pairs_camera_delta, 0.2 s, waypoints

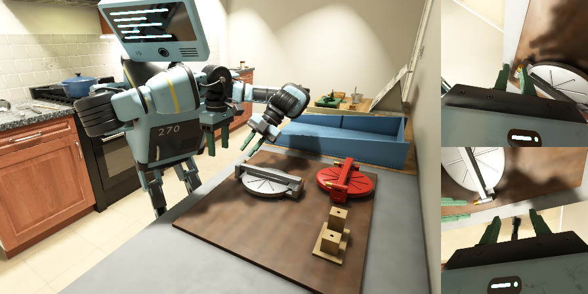R -6 3 772, 4 92 38, -56 34 -76, 61. L 91 13 873, -61 79 7, 74 60 -30, 24. Base. Camera 452, -3 -92 -39

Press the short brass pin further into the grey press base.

R: position x=-14 y=-9 z=-7 rotation rx=+0.4 ry=-0.1 rz=+0.3 grip=+40 | L: position x=-1 y=-42 z=+9 rotation rx=+0.4 ry=-0.1 rz=+0.3 grip=+40 | base forward=+0 left=+0 turn_left=+0.0
